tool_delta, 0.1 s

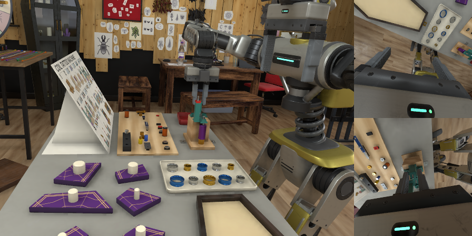R 96 242 980, 1 100 0, 98 -1 17, 23. L 217 64 564, 0 100 0, -35 0 94, 110. Base. Camera 383, 2 30 95, 100 -7 0

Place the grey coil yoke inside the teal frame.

R498497474 L500500500 B500500500
